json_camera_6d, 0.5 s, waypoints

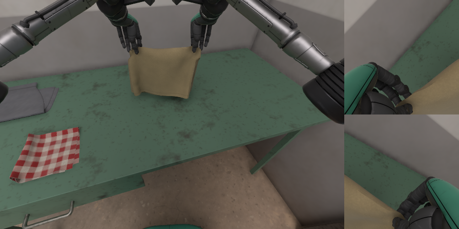R 82 -248 558, -4 66 75, -9 -75 66, 0, tips 16 42 123, 16 58 126, 4 54 124, -12 49 122, -28 50 109. L -133 -241 554, 3 66 75, -2 75 -66, 2, tips 18 -39 124, 26 -56 126, 4 -56 126, -13 -48 122, -27 -51 109. Base. Head -3 42. Camera 1312, 1 -67 -75
{"right": {"position": [0.082, -0.248, 0.558], "rotation": [-0.995, 0.039, -0.090, -0.088, -0.750, 0.656], "gripper": 0.000, "thumb": [0.016, 0.042, 0.123], "index": [0.016, 0.058, 0.126], "middle": [0.004, 0.054, 0.124], "ring": [-0.012, 0.049, 0.122], "little": [-0.028, 0.050, 0.109]}, "left": {"position": [-0.133, -0.241, 0.554], "rotation": [0.999, -0.010, -0.038, -0.018, 0.749, -0.663], "gripper": 0.002, "thumb": [0.018, -0.039, 0.124], "index": [0.026, -0.056, 0.126], "middle": [0.004, -0.056, 0.126], "ring": [-0.013, -0.048, 0.122], "little": [-0.027, -0.051, 0.109]}, "base": [0.000, 0.000, 0.000], "head": [-0.051, 0.734]}

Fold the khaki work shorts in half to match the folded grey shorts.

{"right": {"position": [0.075, -0.278, 0.556], "rotation": [-0.982, 0.109, -0.152, -0.183, -0.737, 0.650], "gripper": 0.000, "thumb": [0.019, 0.068, 0.110], "index": [0.019, 0.037, 0.117], "middle": [0.004, 0.048, 0.121], "ring": [-0.012, 0.049, 0.122], "little": [-0.028, 0.050, 0.109]}, "left": {"position": [-0.139, -0.254, 0.536], "rotation": [0.997, -0.080, 0.024, 0.076, 0.743, -0.665], "gripper": 0.000, "thumb": [0.019, -0.068, 0.110], "index": [0.020, -0.038, 0.118], "middle": [0.004, -0.046, 0.121], "ring": [-0.013, -0.048, 0.122], "little": [-0.027, -0.051, 0.109]}, "base": [0.000, 0.000, 0.000], "head": [-0.049, 0.732]}
